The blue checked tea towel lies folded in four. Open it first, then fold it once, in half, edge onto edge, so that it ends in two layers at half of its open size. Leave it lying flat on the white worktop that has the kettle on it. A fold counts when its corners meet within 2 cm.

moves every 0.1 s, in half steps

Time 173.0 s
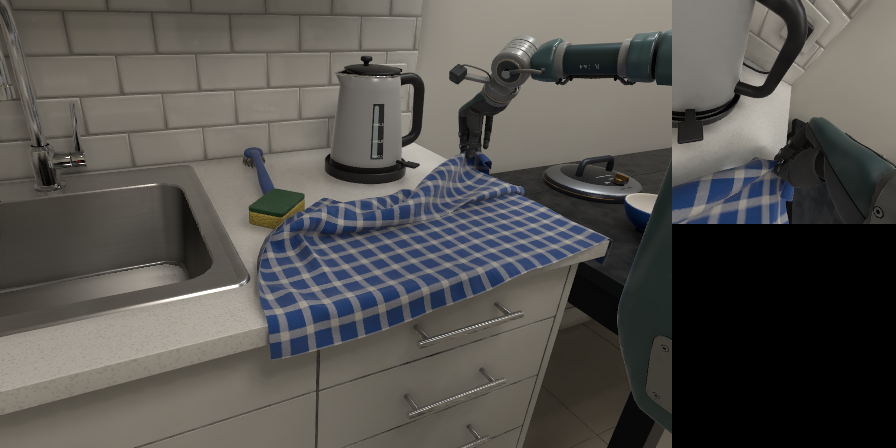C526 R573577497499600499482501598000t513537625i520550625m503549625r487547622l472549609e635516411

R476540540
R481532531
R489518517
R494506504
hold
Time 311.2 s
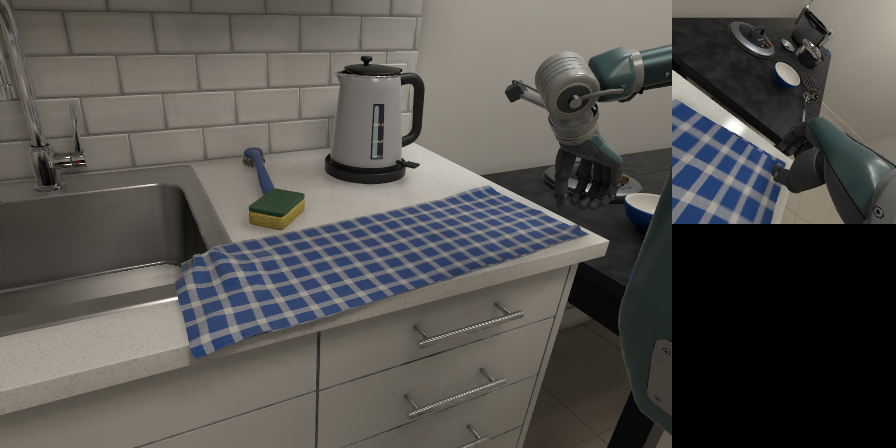C526 R601577434498600499588503547024t516532624i521572625m504572626r487573622l473574609e655505401

R493496501500490500500t499487500i500502500m500502499r500502500l500502500
R484494506500478500500t499482500i500508500m500508499r500508500l500508500
R480490510503470499500t500481500i500515500m500515500r500513500l500515500
R477490511503468499500t500481500i500517500m500517500r500515500l501513500
R477490511500466500500t500481500i500518500m500518500r500518500l501512498
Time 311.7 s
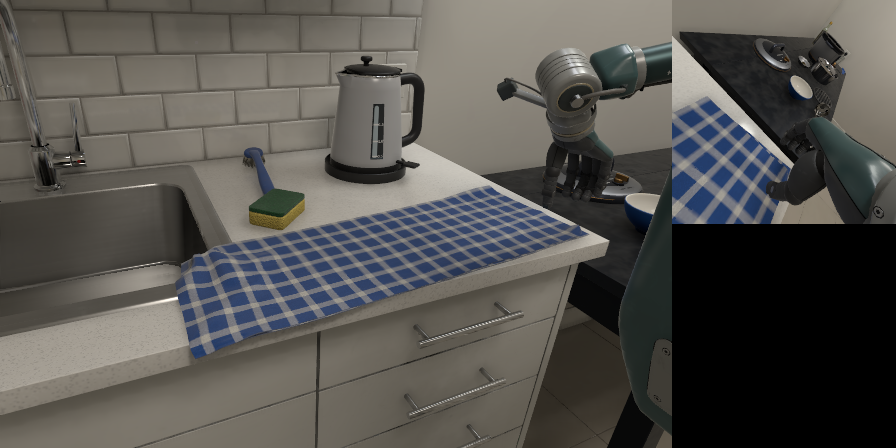C526 R597576436499600499576502565065t515507625i521587626m504587625r487586622l473589609e655505401

R477492511500466500500l500508498
R477494511502468501500r500508499l499508497
R477496511502468501500
R478498509502468501500m500501500
R478500509501466498500
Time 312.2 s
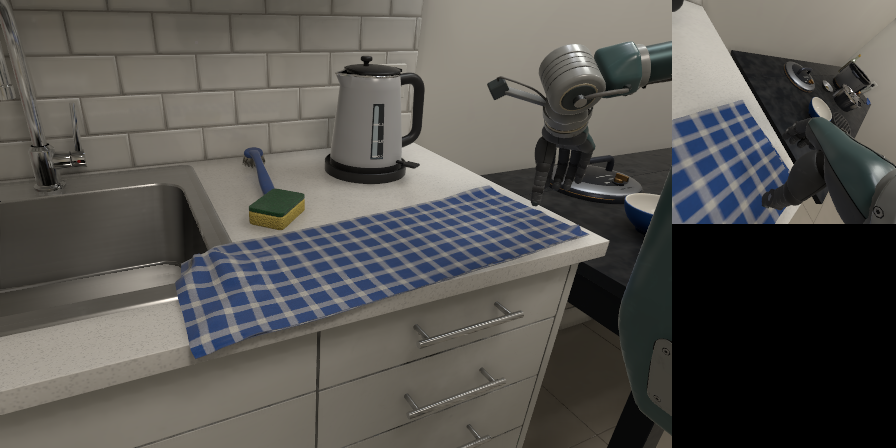C526 R592575440499600499554501584085t515497624i521596625m504597625r487597621l472598606e656505401

R478504509501466498500
R478506509502468501500e506500496
R478508509502468501500
R478508509502468501500
R478512509501466498500
